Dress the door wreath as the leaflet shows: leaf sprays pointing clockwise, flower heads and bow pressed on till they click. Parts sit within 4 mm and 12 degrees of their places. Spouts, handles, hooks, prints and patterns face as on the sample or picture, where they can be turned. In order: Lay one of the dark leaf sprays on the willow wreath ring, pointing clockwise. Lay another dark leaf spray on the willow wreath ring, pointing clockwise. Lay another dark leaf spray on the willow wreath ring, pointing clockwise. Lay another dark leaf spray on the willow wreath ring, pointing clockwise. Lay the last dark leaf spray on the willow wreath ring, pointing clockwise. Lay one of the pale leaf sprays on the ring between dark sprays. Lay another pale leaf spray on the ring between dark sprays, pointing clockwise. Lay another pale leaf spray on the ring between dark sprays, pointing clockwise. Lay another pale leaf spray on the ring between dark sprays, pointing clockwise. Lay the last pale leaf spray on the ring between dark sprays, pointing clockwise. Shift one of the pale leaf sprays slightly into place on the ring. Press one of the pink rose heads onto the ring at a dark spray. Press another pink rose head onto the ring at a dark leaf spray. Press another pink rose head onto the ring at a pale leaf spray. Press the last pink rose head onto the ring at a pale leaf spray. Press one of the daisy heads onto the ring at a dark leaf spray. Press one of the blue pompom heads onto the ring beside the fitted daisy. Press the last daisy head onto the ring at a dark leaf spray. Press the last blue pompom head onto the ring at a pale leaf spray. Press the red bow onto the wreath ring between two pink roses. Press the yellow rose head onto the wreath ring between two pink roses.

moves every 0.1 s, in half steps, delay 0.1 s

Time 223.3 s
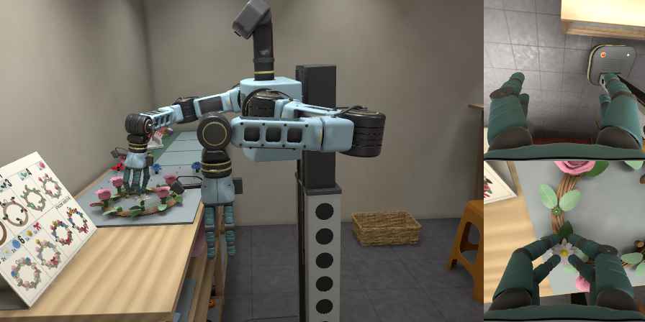C514 R408603572484599502519501598011t518486631i519513631m481514631r481486631e445548643 L486589441500600500495500600112t519566631i519434631m481434631r481566631e560541457

R501510501
R501510501
R501512501
R503514503
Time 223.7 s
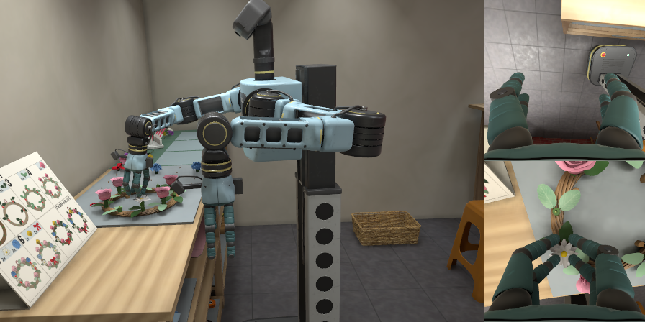C514 R408605572484599503520500598012t518486631i519514631m481514631r481486631e445549642 L486589441500600500495500600112t519566631i519434631m481434631r481566631e560541457

R502514504
R500512503
hold
Rr500501501
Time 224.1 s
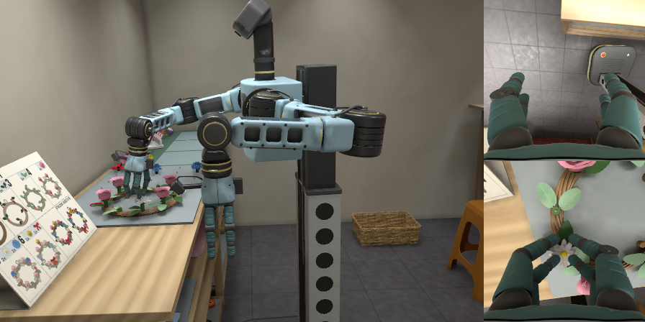C514 R408606572484599503520501598012t518486631i519514631m481514631r481485631e445549642 L486589441500600500495500600112t519566631i519434631m481434631r481566631e560541457

hold
hold
hold
Rm500501501
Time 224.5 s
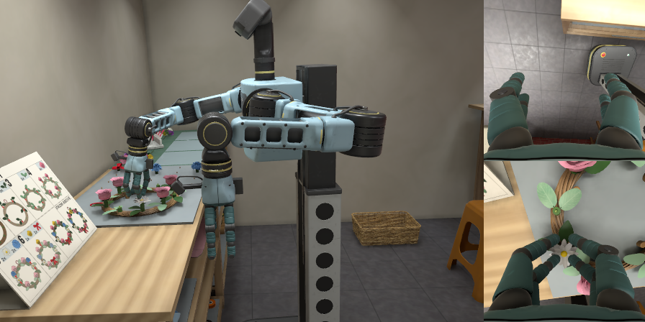C514 R408606572485599503520501598012t518486631i519514631m481514631r481485631e445549642 L486589441500600500495500600112t519566631i519434631m481434631r481566631e560541457

Rt500499500i500502500m500502501r500500501
R502502507t500487500i500513500m500516501r500487500
R504492514t500479500i500521500m500527500r500475499
R509478535m500531499r500472499
R519458563501500499500m500517499r500481499
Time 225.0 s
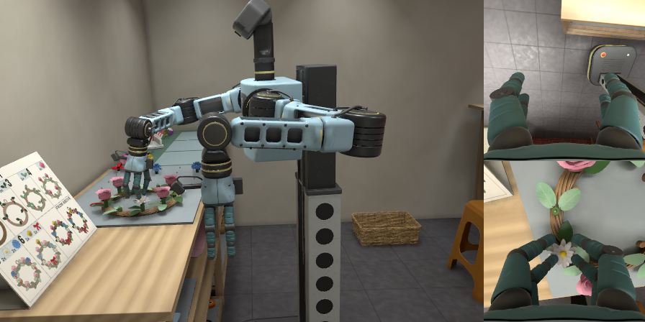C514 R408606573485599503520500598031t518476631i519523631m481524632r481477632e445549642 L486589441500600500495500600112t519566631i519434631m481434631r481566631e560541457

R531454597500500497500m500503500r500496500
R541462628500500494500m500496500r500503500
R545476650m500495500
R549488662500500494500
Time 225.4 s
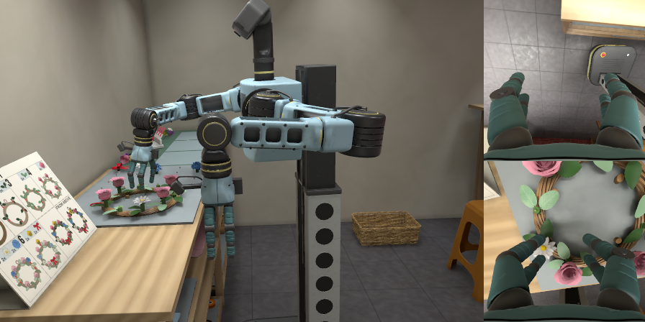C514 R412599585485599503520500598053t518465631i519534631m481538631r481462631e449546655 L486589441500600500495500600112t519566631i519434631m481434631r481566631e561541457

R550494666500500492500m500498500
R550498666500500492500
R550498666500500492500
R552498667501500493500
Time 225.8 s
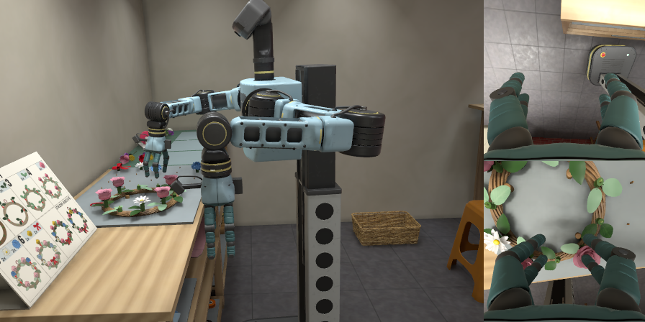C514 R419598612488599501519501598054t518465631i519535631m481535631r481464631e464544677 L486589441500600500495500600112t519566631i519434631m481434631r481566631e560541457

R552500667501500493500
R552500667501500493500
R550500666500500492500
R552502667
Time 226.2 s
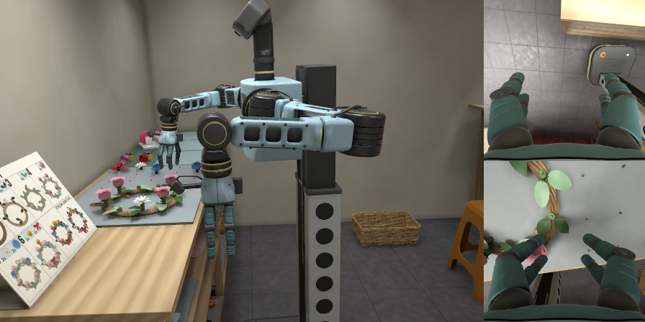C514 R427598638492600501519501598054t518465631i519535631m481535631r481464631e486540691 L486589441500600500495500600112t519566631i519434631m481434631r481566631e560541457

R550508666500500494500
R550516666500502494500
R549524664501502493500
R550532663501500493500e571482499
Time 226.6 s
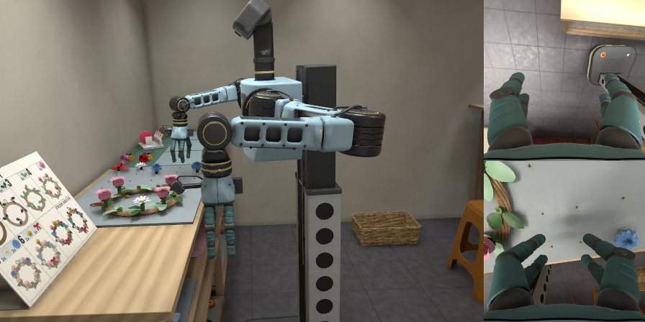C514 R435599665495600500519501598054t518465631i519535631m481535631r481464631e507535695 L486588441500600500495500600112t519566631i519434631m481434631r481566631e560541457

R545534650e554490497
R540532632501500496500e540498498
R530526599e521498497
R519518563
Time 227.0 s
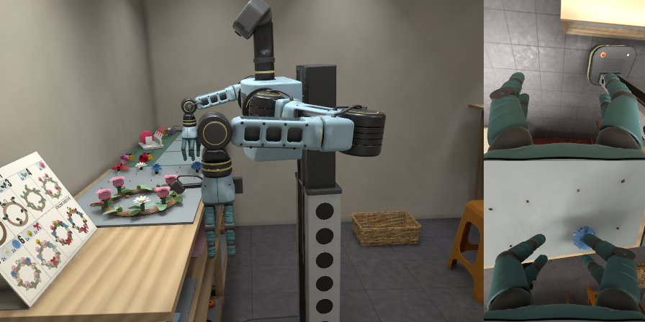C514 R442604690498600500519501598054t518465631i519535631m481535631r481464631e517533695 L486588441500600500495500600112t519566631i519434631m481434631r481566631e560541457

R510510533501500499500
hold
hold
R500500500
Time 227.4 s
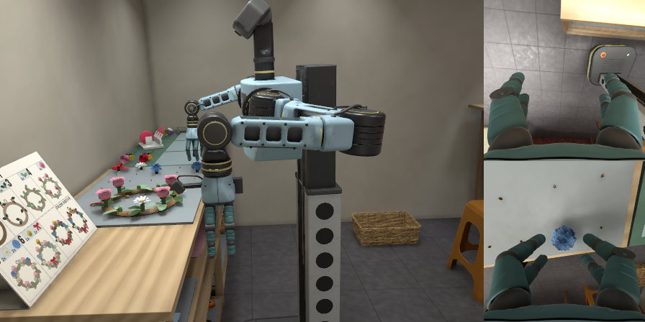C514 R444607699500600500519500598054t518465631i519535631m481535631r481464631e518532695 L486588441500600500495500600112t519566631i519434631m481434631r481566631e560541457

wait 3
R501500499
hold
R501508499
R503520497
R504534496
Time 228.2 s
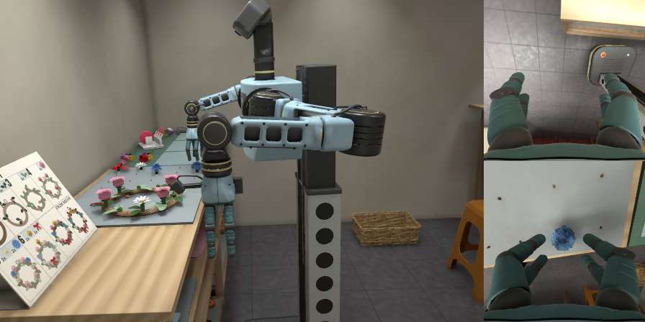C514 R444607699500600500519500598054t518465631i519535631m481535631r481464631e518532695 L486588441500600500495500600112t519566631i519434631m481434631r481566631e560541457

R504544496
R505546497
R503538497
R501530499
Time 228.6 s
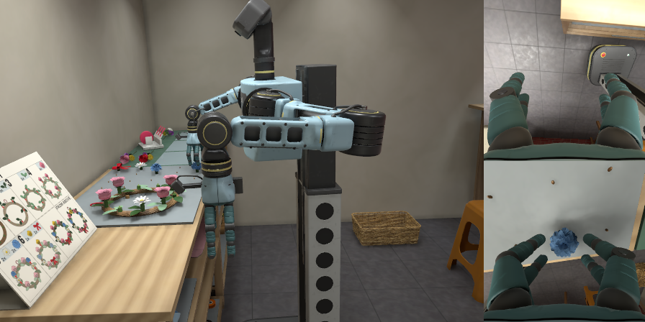C514 R445613698500600500520500598054t518465631i519535631m481535631r481464631e517533695 L486588441500600500495500600112t519566631i519434631m481434631r481566631e560541457

R501520499t500501500i500499500m500499500r500501500
R500512500t500512500i500488500m500488500r500512500
R500508500
Rt500512500i500488500m500488500r500512500
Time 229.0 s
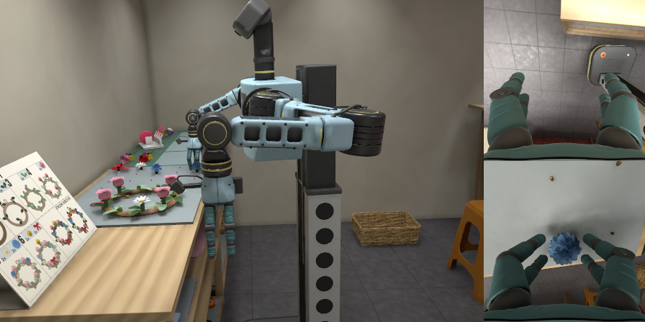C514 R445618698500600500520500598050t518467631i519533631m481533631r481466631e516533695 L486588441500600500495500600112t519566631i519434631m481434631r481566631e560541457

Ri500489500m500489500r500512500
Rt500503499i500496499m500497499r500503499
Rt500503498i500496498m500496498
hold
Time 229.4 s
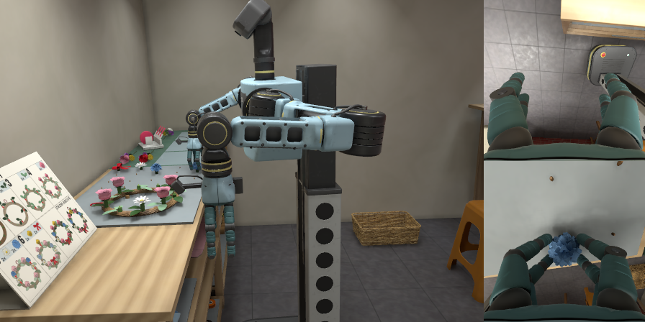C514 R445618698500600500520500598034t519475632i519525632m481525632r481475632e515533695 L486589441500600500495500600112t519566631i519434631m481434631r481566631e560541457

Rt500503499m500497499
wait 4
R501500499
R500500497
hold
hold
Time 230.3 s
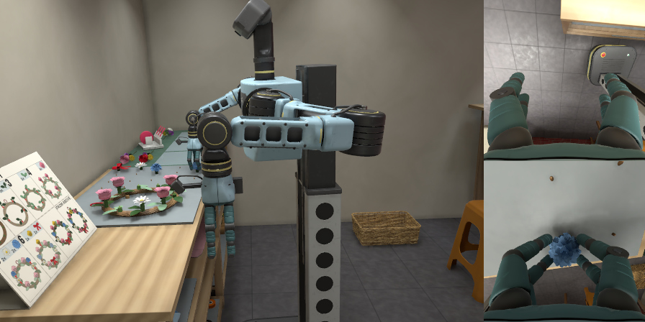C514 R445618698500600500520500598033t519476631i519525630m481525631r481475631e515533695 L486588441500600500495500600112t519566631i519434631m481434631r481566631e560541457

R501498499
R501494499
R500484497
R497462489
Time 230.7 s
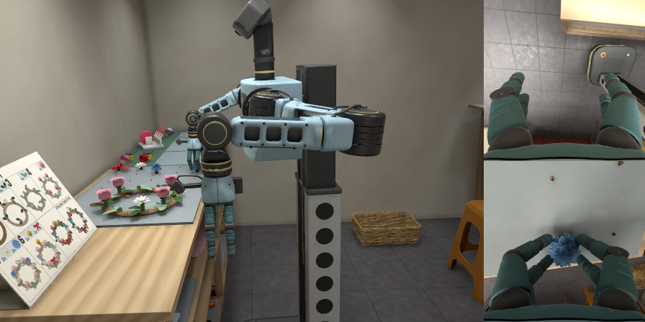C514 R445618698500600500519500598033t519476631i519525630m481525631r481475631e515533695 L486588442500600500495500600112t519566631i519434631m481434631r481566631e560541457

R491438474
R478418443
R465410413
R454422381
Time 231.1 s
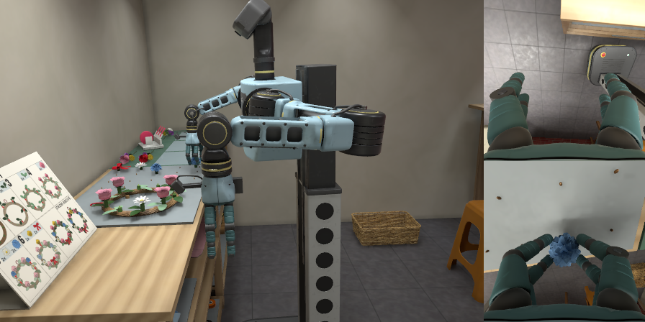C514 R443610694499600500520500598033t519476631i519525630m481525631r481475631e517532695 L486588442500600500495500600112t519566631i519434631m481434631r481566631e560541457

R445440360
R440464348
R437482342
R439494341
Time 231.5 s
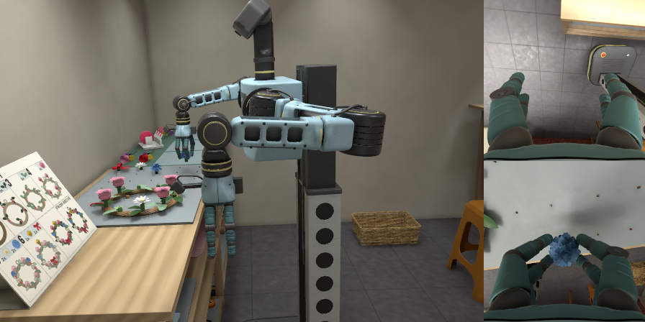C514 R435599673499600501519500598033t519476631i519525630m481525631r481475631e508535695 L486588441500600500495500600112t519566631i519434631m481434631r481566631e560541457

R439498341e369530469
R439498341e367526456
R439498341e366524442
R439498341e365524425
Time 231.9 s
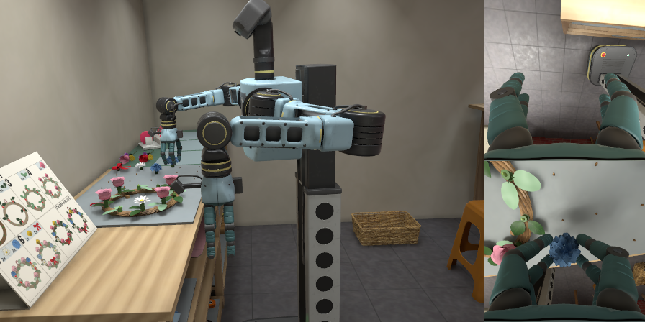C514 R425598647500600500520500598033t519476631i519525630m481525631r481475631e487540691 L486588441500600500495500600112t519566631i519434631m481434631r481566631e560540457

R439498341e372516415
R440498339e377518398
R439498341e388512389
R439498341
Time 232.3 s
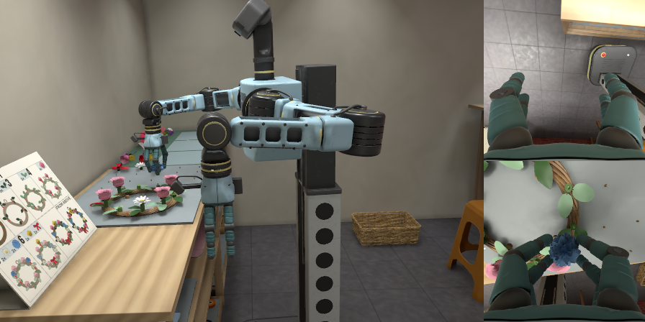C514 R414598621500600501520499598033t519476631i519525630m481525631r481475631e465543678 L486589441500600500495500600112t519566631i519434631m481434631r481566631e560541457

R440502342
R439506343
R440508348
R448510363
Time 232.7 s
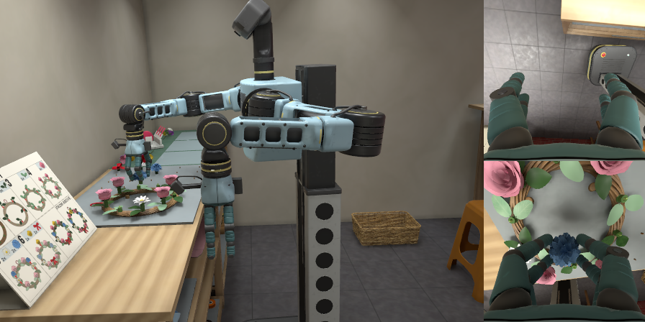C514 R404598595501600501520499598033t519476631i519525630m481525631r481475631e449545656 L486589441500600500495500600112t519566631i519434631m481434631r481566631e560541457

R455510385
R469508421
R482504454
R490502481
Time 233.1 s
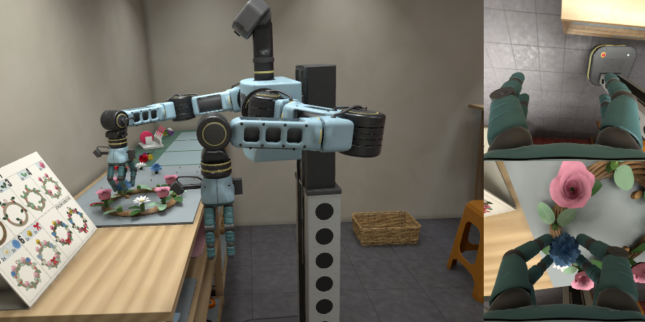C514 R396600574501600501520499598033t519476631i519525630m481525631r481475631e443545635 L486589441500600500495500600112t519566631i519434631m481434631r481566631e561541457

R496502496
hold
hold
R501500501
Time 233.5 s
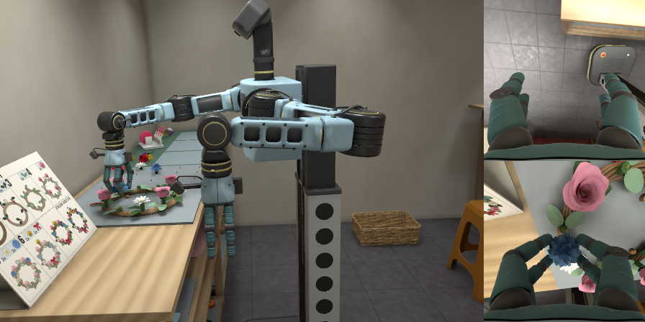C514 R395601572500600500520500598033t519476631i519525630m481525631r481475631e443545632 L486589441500600500495500600112t519566631i519434631m481434631r481566631e561541457

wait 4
R502500504
R503498505
hold
R503498503
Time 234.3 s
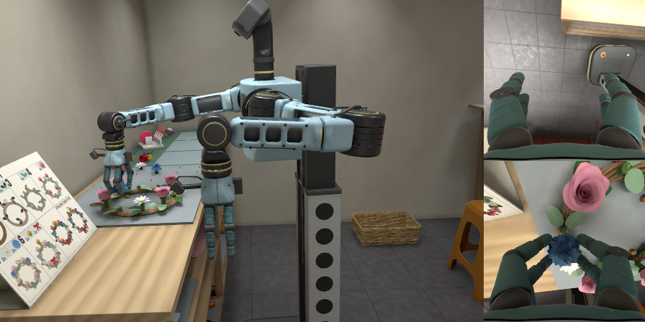C514 R395601572500600500520500598034t519475631i519525630m481526631r481475631e443545632 L486589441500600500495500600112t519566631i519434631m481434631r481566631e561541457

hold
hold
R499506501t499504500i501495500m501494499r501505499
R494514500499498501500t499504499i501495499
R492524500499496501500i501494499m501494499r501506499
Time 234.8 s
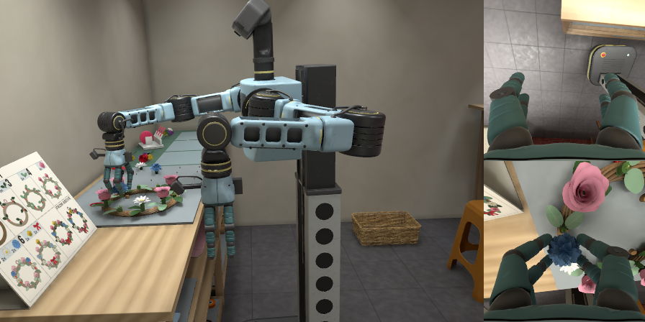C514 R395601572500600500519500598034t519475631i519525631m481525631r481475631e443545632 L486589441500600500495500600112t519566631i519434631m481434631r481566631e561541457

R490528499499494501500i501494499m501494499r501505499
R494526500t500504499i501494499m501493498r501505499
R496522502
R500518503
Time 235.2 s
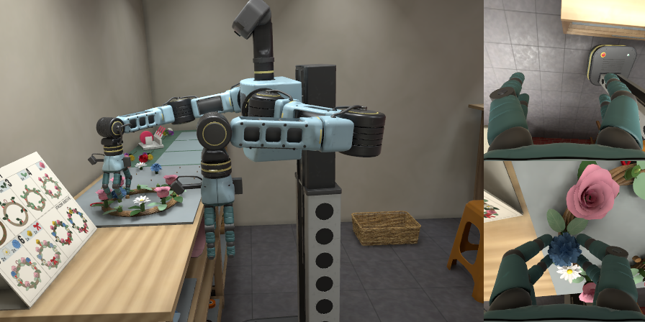C514 R393605571499600499517501599033t519476631i519525631m481525631r481475631e443547631 L486589441500600500495500600112t519566631i519434631m481434631r481566631e561541457

R500516503
R501512501
R501510501
R501510501
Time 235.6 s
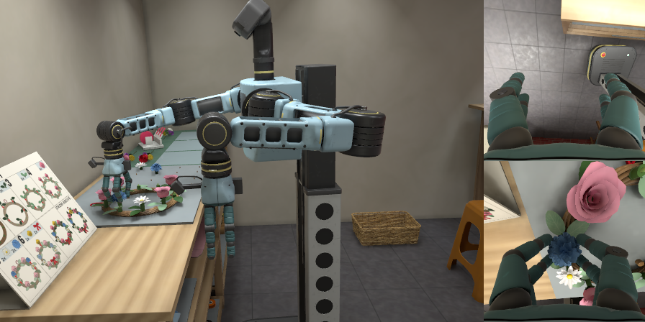C514 R393608571499600499517501599033t519476631i519525631m481525630r481475631e443548630 L486589441500600500495500600112t519566631i519434631m481434631r481566631e561541457

R503508503
R503508503
hold
Rt499505499i501493498m501493498r501506498
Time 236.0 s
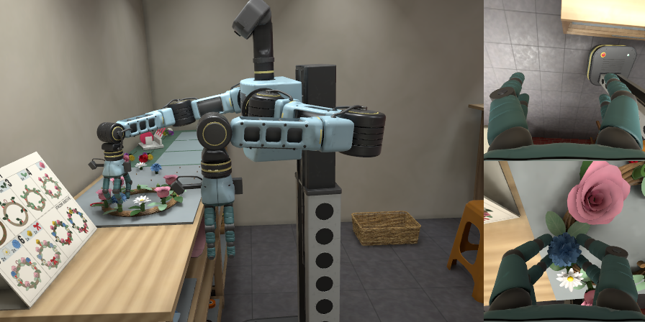C514 R393609571499600499517501599033t519475631i519525631m481525630r481475631e443549630 L486589441500600500495500600112t519566631i519434631m481434631r481566631e561541457

Rt499506499i501492498m501492498r501508498
Ri501491498m501491498r501509498
Ri501492498m501491498r501509498
R503502503501500499500i501492498m501491498r501509498
Ri501492498m501491498r501509498
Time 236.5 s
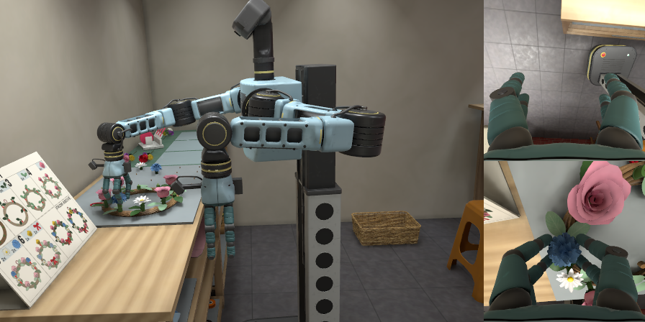C514 R393609571499600499517501599033t519475631i519524631m481525630r481475631e443549630 L486589441500600500495500600112t519566631i519434631m481434631r481566631e561541457

hold
hold
Rt500512496i501485495m501484495r501516495
R503504503t500518493i501475490m501475490r501526490
Rt500519493i501474489m501473489r501527489
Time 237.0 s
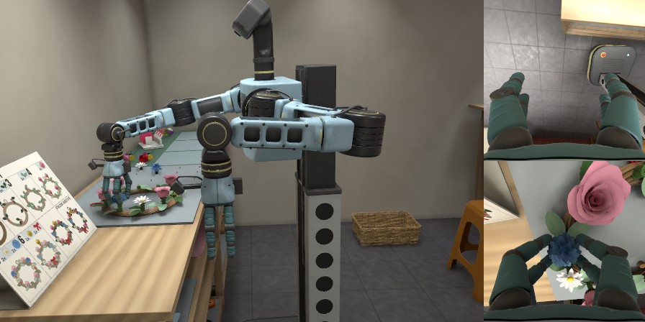C514 R393610571499600500517500599032t519475631i519524631m481524630r481475631e443549630 L486589441500600500495500600112t519566631i519434631m481434631r481566631e561541457

R503506503i501474490m501473490r501526490
R503508503i501474490m501474490r501526490
R503510503
R503512503
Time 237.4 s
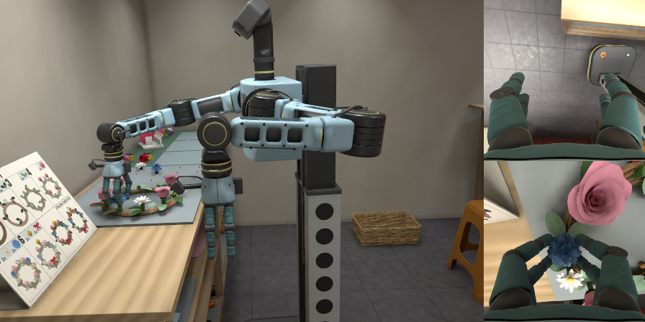C514 R393610571499600500517500599030t519477630i519523630m481523630r481477630e443549630 L486589441500600500495500600112t519566631i519434631m481434631r481566631e561541457

R503512503
R503510503
hold
hold
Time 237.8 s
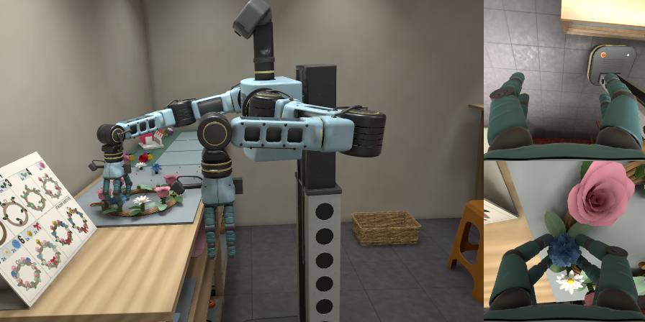C514 R393611571499600500517501599030t519477630i519523630m481524630r481477630e443549629 L486589441500600500495500600112t519566631i519434631m481434631r481566631e560541457

R503504503t499509498i501486496m501486496r501514496
R501498501t500499500i500499500m500499500r500499500
R501496501t500498500i500502500m500502500r500498500
R501496501t500499500i500501500m500501500r500499500
R501492501t500498500i500502500m500502500r500498500
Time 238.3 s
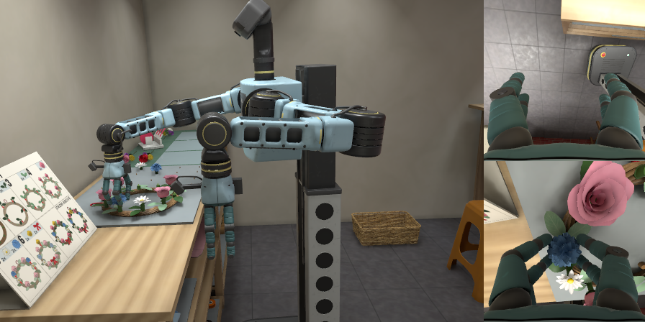C514 R393610571499600500517500599034t520475630i519525631m481526630r481474630e443549629 L486589441500600500495500600112t519566631i519434631m481434631r481566631e560541457

R501482501t500496500i500504500m500504500r500496500
R503462503t499488501i500512500m500512500r500488500
R505442507500502500500r500488500
R510434522500504500500m500508501r500492501
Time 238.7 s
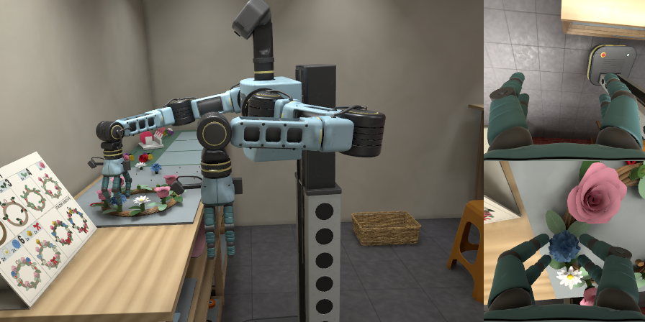C514 R393607571499600500517500599047t519468630i519531631m481532630r481468631e443548630 L486589441500600500495500600112t519566631i519434631m481434631r481566631e561541457

R517438544500508500500i500503500
R529458582500512500500
R541476617500518500500
R551490644500522500500
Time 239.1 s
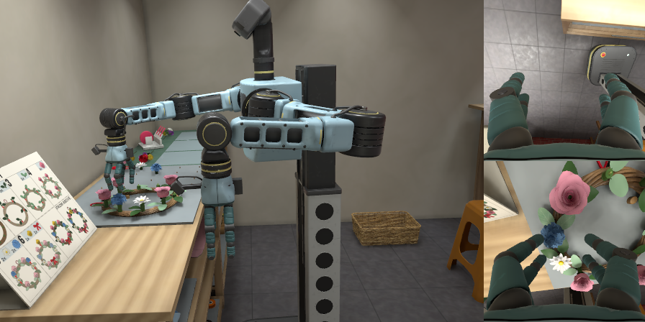C514 R396598579499600500521500598058t519463631i519537631m481537631r481462631e443544637 L486589441500600500495500600112t519566631i519434631m481434631r481566631e561541457

R556496660500524500500
R560500667501526499500
R562500668501526499500
R562502668501528499500
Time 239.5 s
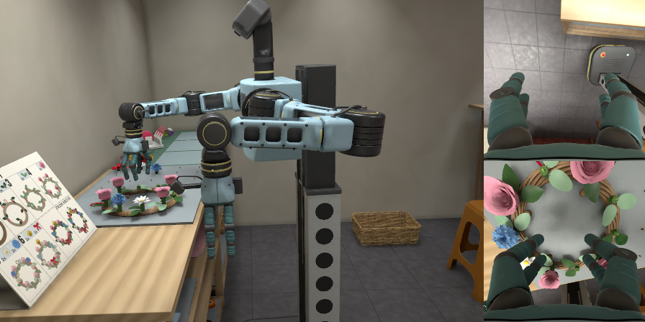C514 R404597604498600500534501594058t519463631i519537631m481537631r481463631e452544661 L486589441500600500495500600112t519566631i519434631m481434631r481566631e561541457

R561502669501528499500
R561502669501528499500
R561502669500526497500
R561500669501526499500
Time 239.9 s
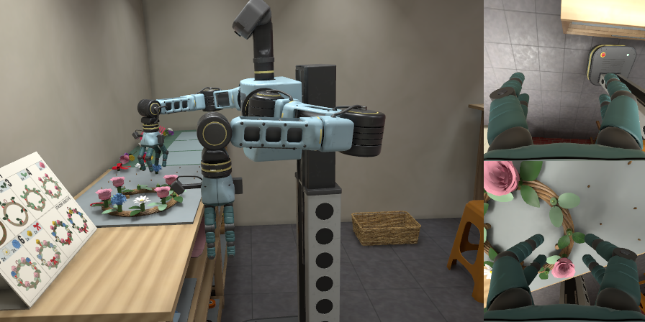C514 R413597631497600500548501587058t519463631i519537631m481537631r481463631e469543681 L486589441500600500495500600112t519566631i519434631m481434631r481566631e560541457

R561502669501526499500
R561502669501526499500
R559502668501526499500
R559508668501526499500
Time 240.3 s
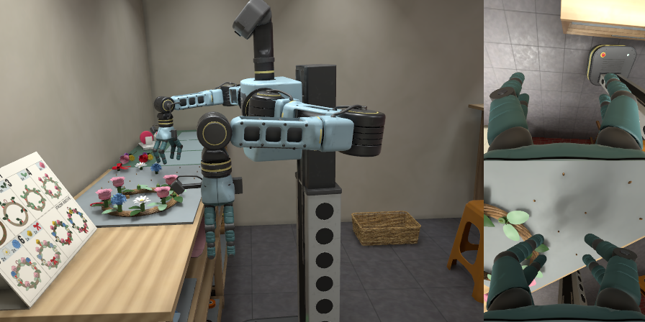C514 R422598659498600500561501580058t519463631i519537631m481537631r481463631e489540692 L486589441500600500495500600112t519566631i519434631m481434631r481566631e560541457

R560514667501528499500
R560524667503528500500
R559528662503526500500
R552530646503524500500
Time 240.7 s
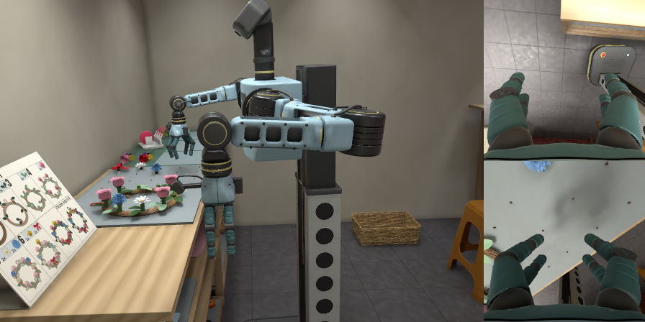C514 R433601689498600500573501568058t519463631i519537631m481537631r481463631e509534695 L486588441500600500495500600112t519566631i519434631m481434631r481566631e560541457

R545528624503520500500e534494501
R532520587503514500500e521502500
R519512554
R510506525
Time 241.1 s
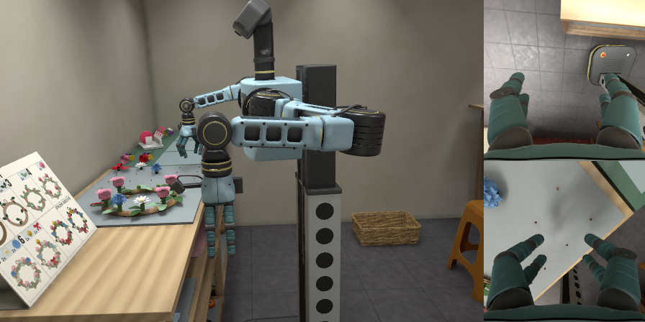C514 R439605705499600501579501561058t519463631i519537631m481537631r481463631e513533695 L486588442500600500495500600112t519566631i519434631m481434631r481566631e560541457

hold
hold
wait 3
R500500497
R498500496
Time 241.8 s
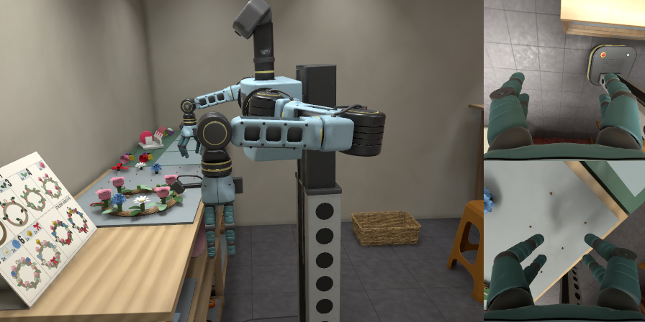C514 R439605707499600502579500561058t519463631i519537631m481537631r481463631e514534695 L486588441500600500495500600112t519566631i519434631m481434631r481566631e560541457

hold
hold
hold
B500499501
B498493507
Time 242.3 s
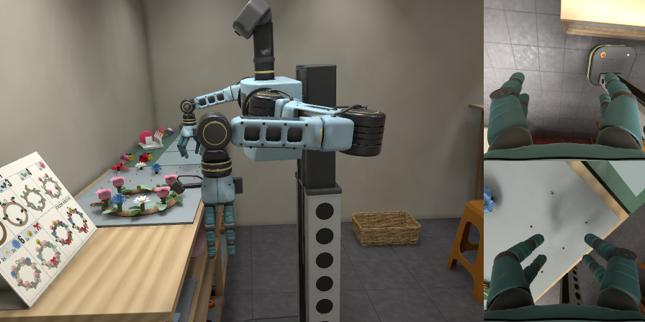C514 R439605707499600502579500561058t519463631i519537631m481537631r481463631e513534695 L486588441500600500495500600112t519566631i519434631m481434631r481566631e560541457

B495481519
B492467533
B490455544
B488446552
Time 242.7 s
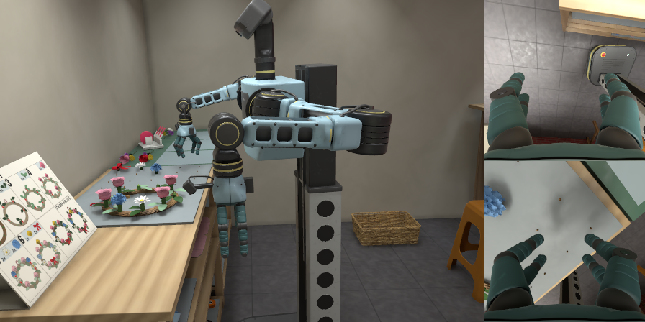C514 R433605708499600502576500565058t519463631i519537631m481537631r481463631e508534702 L494589445500600501490499600112t519566631i519434631m481434631r481566631e568541466

B488441557
B488440559
B488442557
B489448551
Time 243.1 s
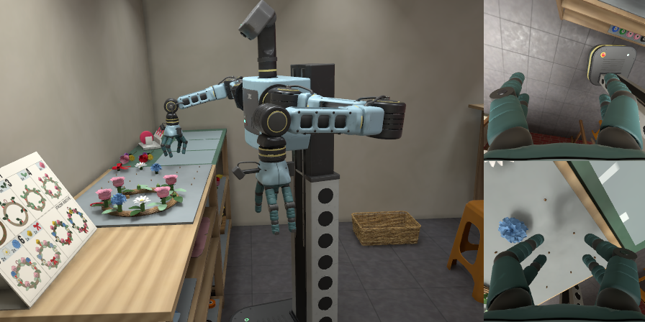C514 R415605716498600501565500576058t519463631i519537631m481537631r481463631e490534721 L518588467500600500474500597112t519566631i519434631m481434631r481566631e587541497

B491458542
B493470530
B496484516
B497493508
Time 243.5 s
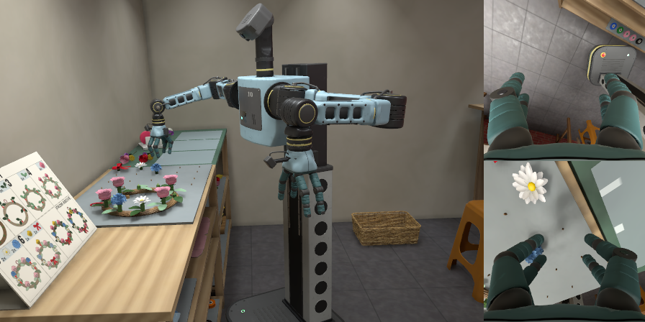C514 R400606720498600501554500584058t519463631i519537631m481537631r481463631e474534733 L533588486500600499462500593112t519566631i519434631m481434631r481566631e598541524

B493490512
B485478525
B478466538
B472456548
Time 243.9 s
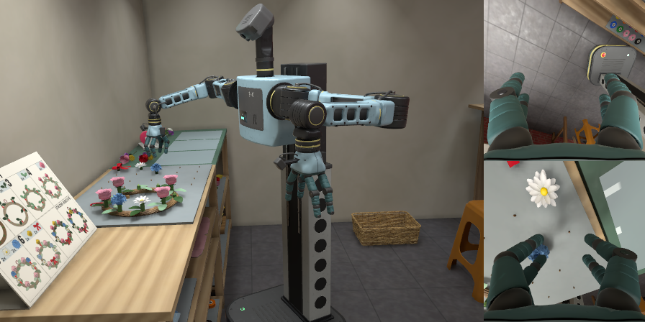C514 R396604717498600502551499586058t519463631i519537631m481537631r481463631e470534737 L540590489500600501458499591112t519566631i519434631m481434631r481566631e603541533

R501504511497502500500 B468450555
B467447559
B468448558
B471452554
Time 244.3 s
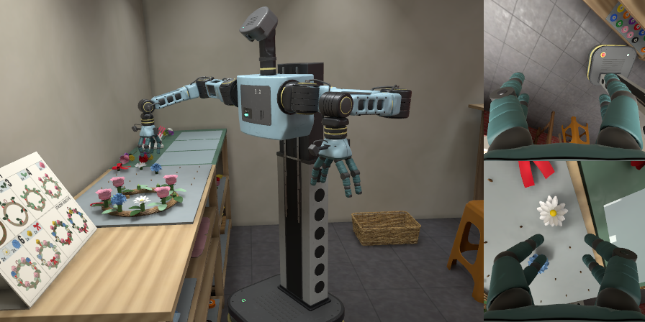C514 R386605721498600500537501593058t519463631i519537631m481537631r481463631e456534749 L564588518500600500444500583112t519566631i519434631m481434631r481566631e620541569

R499500499 B474459546
B480468536
B487479523
B495491510
